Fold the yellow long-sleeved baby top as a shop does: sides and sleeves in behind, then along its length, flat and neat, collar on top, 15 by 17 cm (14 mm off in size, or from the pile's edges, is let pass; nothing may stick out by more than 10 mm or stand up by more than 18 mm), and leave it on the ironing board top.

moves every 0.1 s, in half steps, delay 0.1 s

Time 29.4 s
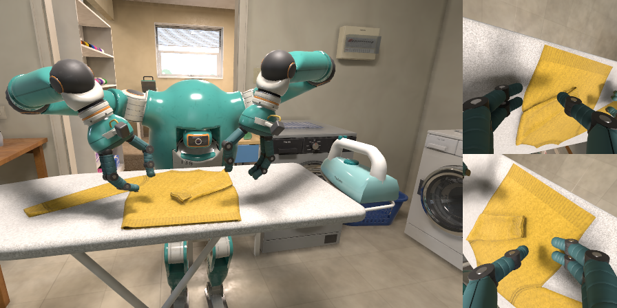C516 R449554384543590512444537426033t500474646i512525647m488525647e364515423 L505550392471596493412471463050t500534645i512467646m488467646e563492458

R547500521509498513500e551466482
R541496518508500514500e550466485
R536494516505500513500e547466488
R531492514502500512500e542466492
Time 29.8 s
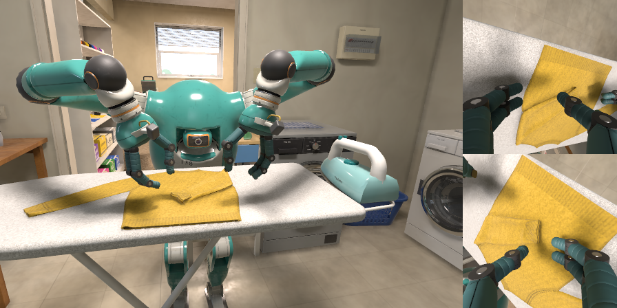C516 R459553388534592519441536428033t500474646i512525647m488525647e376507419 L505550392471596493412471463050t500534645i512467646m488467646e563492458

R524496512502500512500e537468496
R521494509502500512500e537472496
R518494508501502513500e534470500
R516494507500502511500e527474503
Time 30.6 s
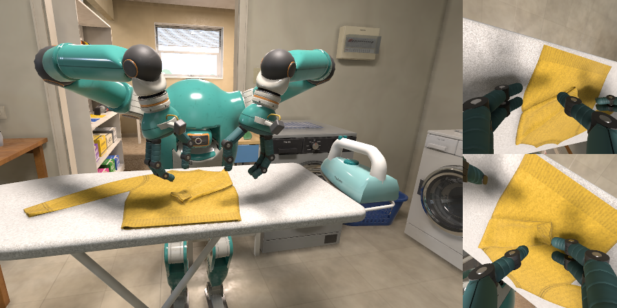C516 R466551392519596519435527429033t500474646i512525647m488525647e390495418 L505550392471596493412471463050t500534645i512467646m488467646e563491458

Re509492501
R502498499
hold
hold
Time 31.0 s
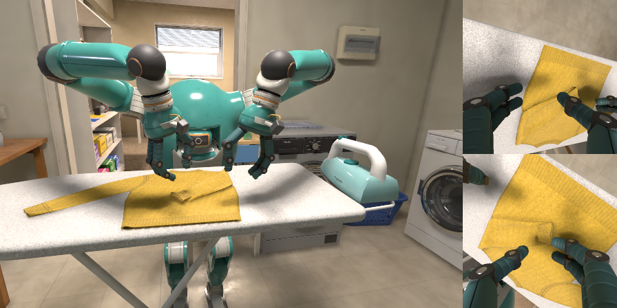C516 R466551392518597519434526429033t500474646i512525647m488525647e392494419 L505551392471596493412471463050t500534645i512467646m488467646e563491458

R500506500
R500512500
R500516500
R500516500
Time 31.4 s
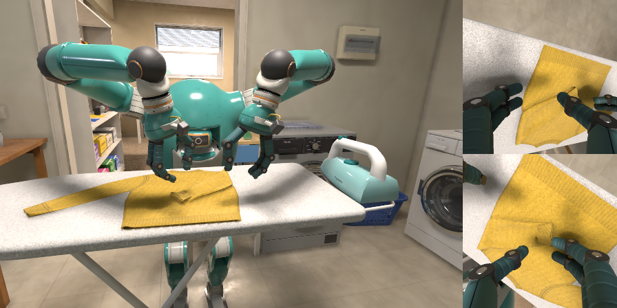C516 R466552392518597519434526429033t500474646i512525647m488525647e391494418 L505551392471596493412471463050t500534645i512467646m488467646e563491458

R500518500
R501520502
R501522502
R500524500
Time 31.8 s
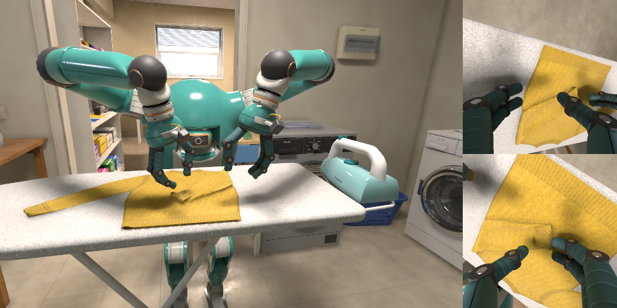C516 R466556392518597519434526429033t500474646i512525647m488525647e391496418 L505551392471596493412471463050t500534645i512467646m488467646e563491458

R500524500
R502522499
R502522499
R500522500
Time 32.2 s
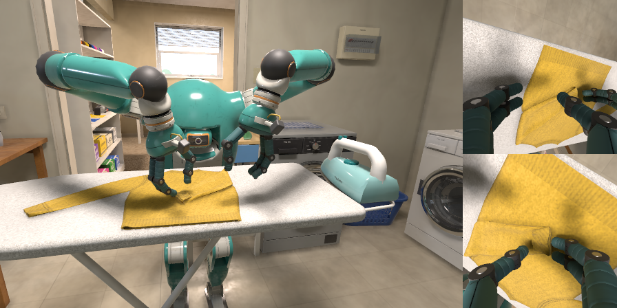C516 R467561392518597519434526429033t500474646i512525647m488525647e391498417 L505551392471596493412471463050t500534645i512467646m488467646e563491458

R501520502
R501516502
R500514500e504500499
R499512498
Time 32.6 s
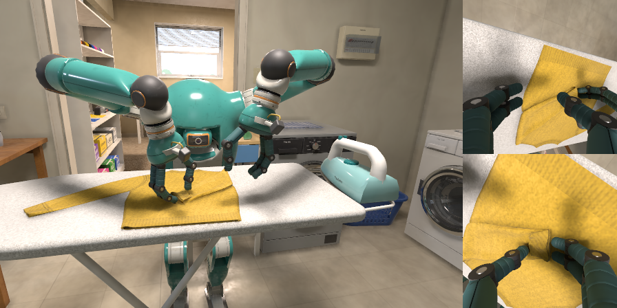C516 R467565392518597519434526429033t500474646i512525647m488525647e391500416 L505551392471596493412471463050t500534645i512467646m488467646e563491458

R502508499
R500504500
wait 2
R500500500t500505500i500496500m500496500
R500498500t500506500i500495500m500495500
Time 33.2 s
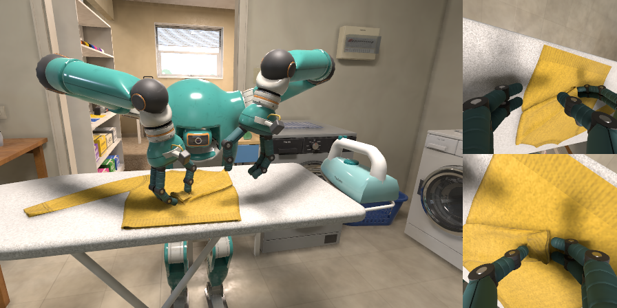C516 R467566392518597519434526429033t500474646i512524646m488524646e391500416 L505551392471596493412471463050t500534645i512467646m488467646e563491458

Rt500506500
Rt500506500i500495500m500495500
Rt500506500i500495500m500495500
Rt500506500i500495500m500495500
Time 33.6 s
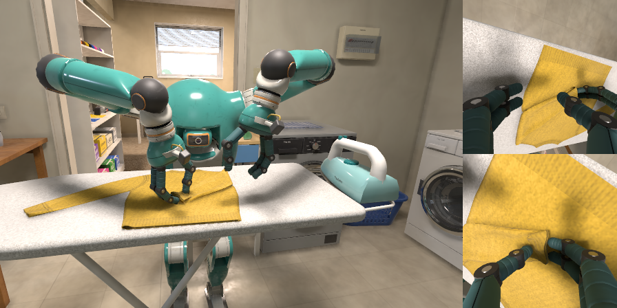C516 R467566392518597519434526429021t500481646i512519646m488519646e391500416 L505551392471596493412471463050t500534645i512467646m488467646e563491458

R499502498t500506500i500495500m500495500
Rt500506500i500495500m500495500
R500504500t500506500i500495500m500495500
Rt500506500i500495500m500495500
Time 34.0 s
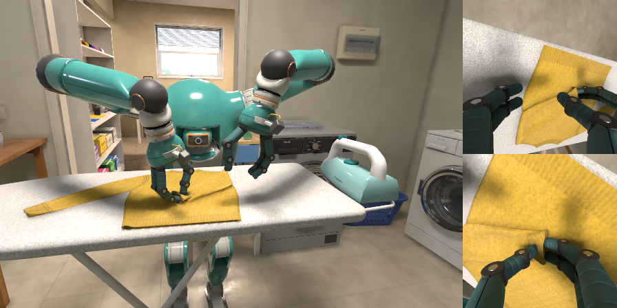C516 R467566392518597519434526429007t500489646i512513647m488513647e391500416 L505551392471596493412471463050t500534645i512467646m488467646e563491458

R500502500t500506500i500495500m500495500
Rt500506500i500495500m500495500
Rt500505499i500494500m500494500
R497502499t500503498i500494499m500493499
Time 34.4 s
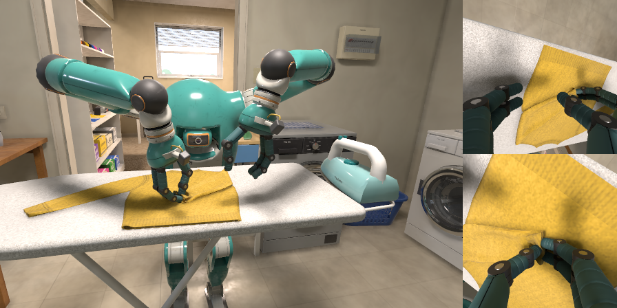C516 R467567392518597519434526429000t500494647i512509647m488509648e391500416 L505551392471596493412471463050t500534645i512467646m488467646e563491458

Rt500503498i500492499m500492499
Rt500505498i500497498m500496498
Rt500515493i500490495m500490495
Rt500525487i500483491m500483491
Rt500531480i500477487m500477487
hold
Lt500498500i500502500m500502500
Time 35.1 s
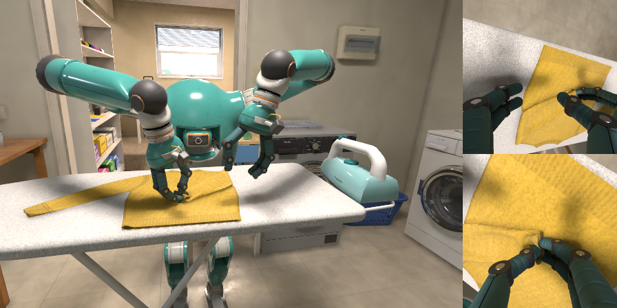C516 R466567392518597519434526429000t500495646i512507647m488507647e391500416 L505551392471596493412471463050t500534645i512467646m488467646e563491458

R503496501t500529481i500477488 L504500500500502500500t500496500i500505500m500505500
R503490501499500503500 L511500500498502501500t500496500
R503486501 L516500498499502503500t500496500
R503486501 L519500499499502503500t500499500
R502484499498500501500 L519500499499504503500t500495499i500504499m500504499
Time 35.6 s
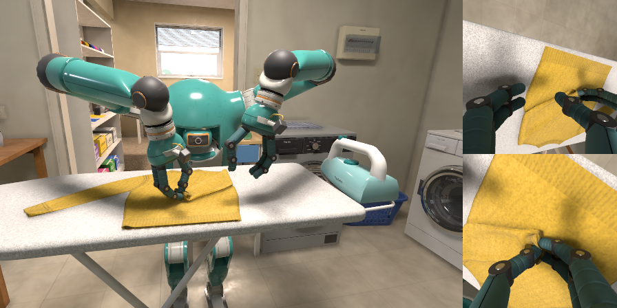C516 R467565392517597519434525429000t500495646i512507647m488507647e392499417 L507550392471595493411470464042t500530645i512471647m488471646e564492459

R500482500 L519500499498504505500t500499500i500501500m500501500
R501480502 L521502498498502505500
R501478502499500503500 L521502498497504503500
R500476500 L521500498497504503500
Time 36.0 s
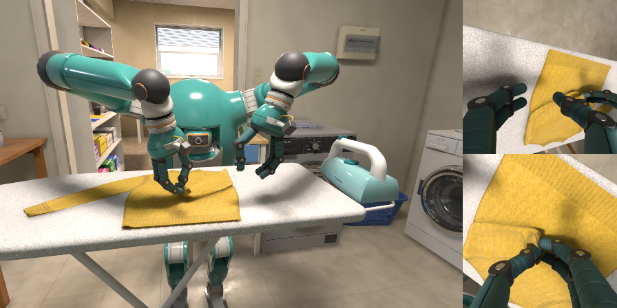C516 R467561392517597518434524429000t500495646i512507647m488507647e392498417 L511551392467594493412467467038t500528645i512473646m488473646e568493461

R501476502498500501500 L523500498498504505500
R501476502498500501500 L521502498
R501474502499500503500 L518502497497504503500
R500472500499500503500 L516500496497504503500
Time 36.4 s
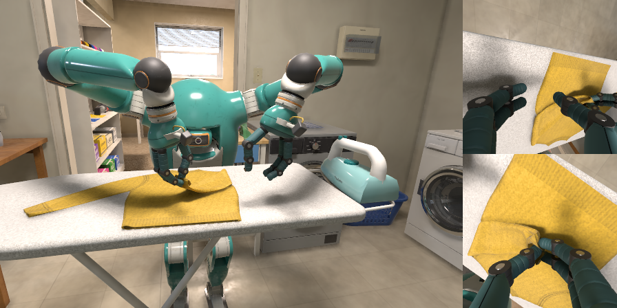C516 R467556393515597516434522429000t500495646i512507647m488507647e392495418 L515551391465593492412464470039t500528645i512473646m488472646e571495463

R500472500 L516502496498504505500
R500472500496500501500e503482507 L512502498498504505500
R500472500e505478509 L509502496497504503500
R498470501499500503500 L509502495
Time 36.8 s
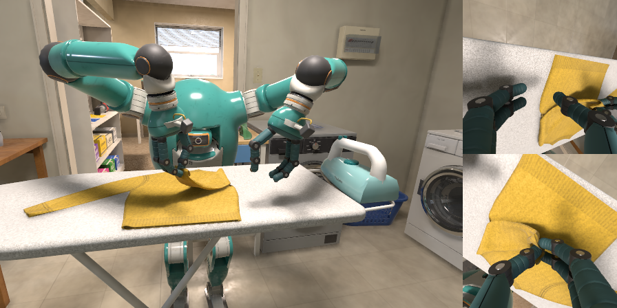C516 R467550393514598515433521428000t500495646i512507647m488507647e393492419 L519551391461592491412460473039t500528645i512473646m488472646e573497464

R496468501499500503500 L506502493499502503500
R496470501499500503500 L504506494497504503500
R496468500 L505508496497504503500
R496468501499500503500 L505508496497504503500
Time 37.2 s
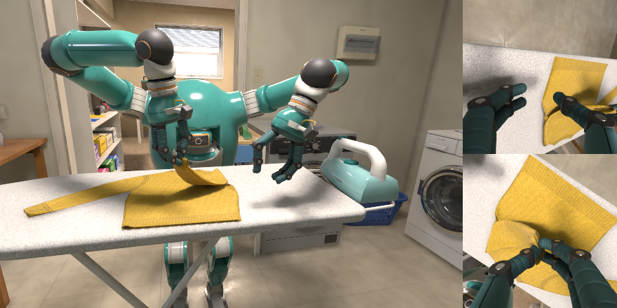C516 R466544393513598514433519428000t500495646i512507647m488507647e394489421 L520552390459591491412458476039t500528645i512473646m488472646e574498464

R496470500 L502508495
R496470500496500501500 L502510495499502503500
R494470500 L502512495497504503500
R494472500499500503500 L503512497
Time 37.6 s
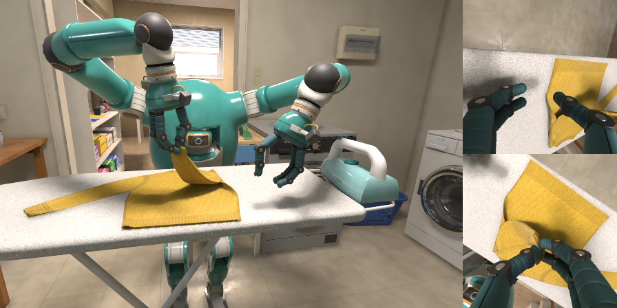C516 R465537393512599512433517428000t500495646i512507647m488507647e394486422 L521554389457590490413456479039t500528645i512473646m488472646e574500464

R494474500 L503512497498502501500
R496474500499500503500 L503512497498502501500
R494474500 L500512496499502503500
R494476500498500501500 L501510497499502503500
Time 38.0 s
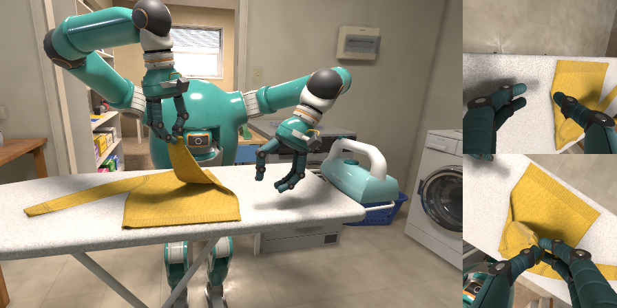C516 R464531393510599511433515428000t500495646i512507647m488507647e394484423 L521556388456589490413455481039t500528645i512473646m488472646e575502463

R494478500 L501510497
R496480500 L501510497498502501500
R496482500 L501508497
L501506497
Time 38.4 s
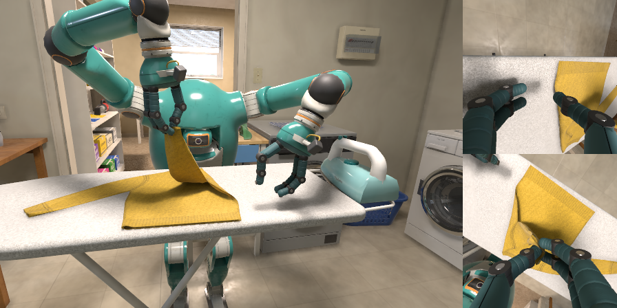C516 R463526393510599511432515428000t500495646i512507647m488507647e394482424 L521559387455589490413454483039t500528645i512473646m488472646e575504463

R500496500
hold
hold
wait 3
R500500500498500501500
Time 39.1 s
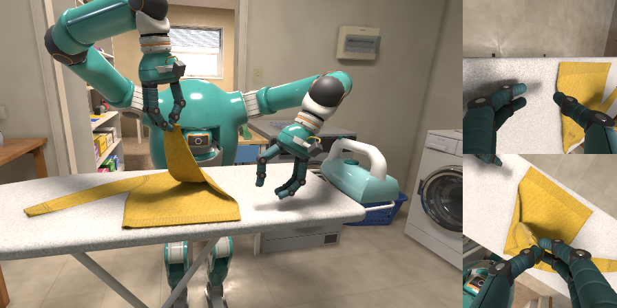C516 R462525393510599511433515428000t500495646i512507647m488507647e394482424 L522559387455588489413453483039t500528645i512473646m488472646e575504463

hold
hold
hold
R499500503
R497500508500502500500
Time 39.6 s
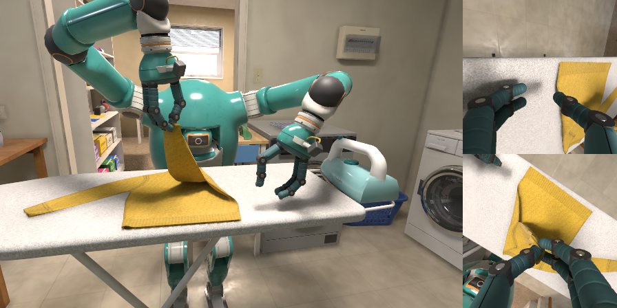C516 R462525393510599510432514428000t500495646i512507647m488507647e394482424 L522559387455588489413453483039t500528645i512473646m488472646e575504463

R496500512e494488507
R497498514501504502500e494490507
R498498516e493494505
R496500517502504499500
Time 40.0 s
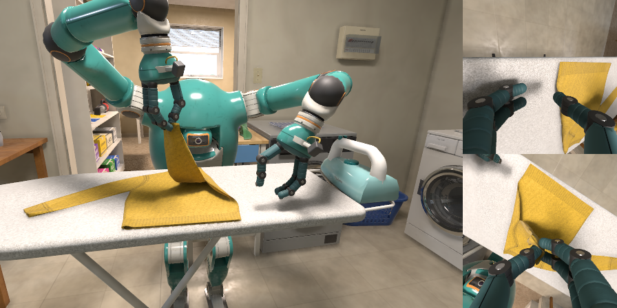C516 R462524395509599510431513429000t500495646i512507647m488507647e393480425 L521559387455588489413453484039t500528645i512473646m488472646e575504463

R496498517502504499500
R496498517500504500500
R496500519
R495498519500504500500
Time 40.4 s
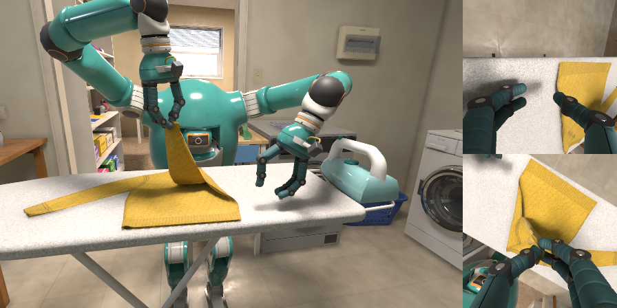C516 R461524399510599510429514431000t500495646i512507647m488507647e390480426 L521559387455588489413453483039t500528645i512473646m488472646e575504463

R495498519
R495498521501504502500
R497498520501504502500
R497498520503506501500
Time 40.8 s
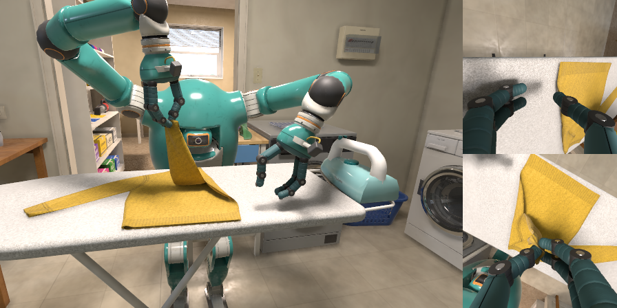C516 R460524403509599510427514433000t500495646i512507647m488507647e388479427 L521559387455588489413453483039t500528645i512473646m488472646e575504463

R495498521
R495498519500504500500
R495498519500504500500
R496498519500504500500
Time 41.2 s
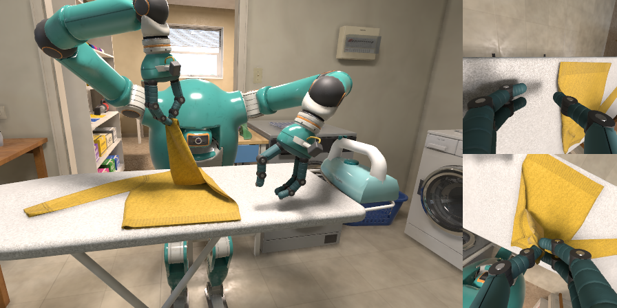C516 R459524407509599510425514435000t500495646i512507647m488507647e385478429 L522559387455588489413453483039t500528645i512473646m488472646e575504463

R496500517500504500500
R495500515500504500500
R497498514
R497498514501502502500
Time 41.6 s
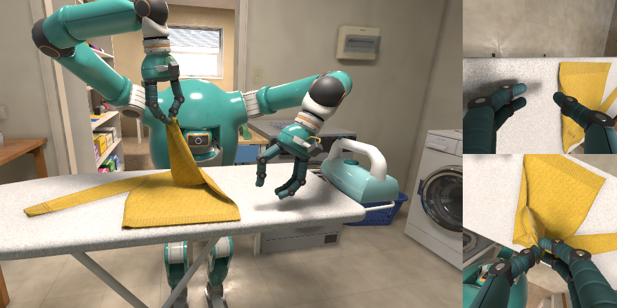C516 R458524411510599510423514438000t500495646i512507647m488507647e383478430 L522559387455588489413453483039t500528645i512473646m488472646e575504463

R497500514
R497500510502502499500e497492508
Re496494506
R499498503500502500500
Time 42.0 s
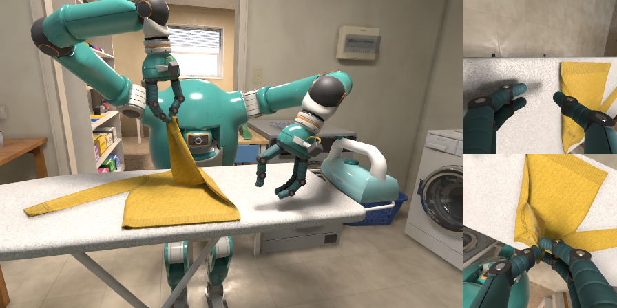C516 R458523414509599510422514439000t500495646i512507647m488507647e382477431 L522559387455588489413453483039t500528645i512473646m488472646e575504463

hold
hold
hold
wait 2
L489500498500500496500
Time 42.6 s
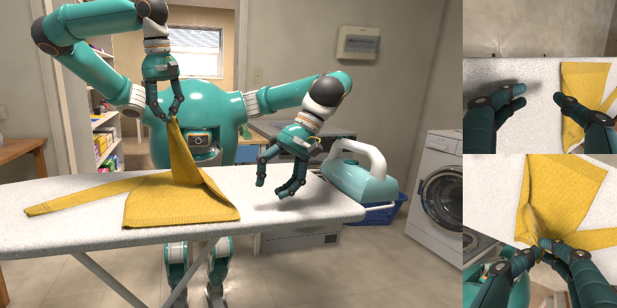C516 R457523414510599510422514439000t500495646i512507647m488507647e382476431 L522559387455588489413453483039t500528645i512473646m488472646e575504463

L477498496503502490500
L467498493503502486500
L465500492503502486500
L465500492503502486500
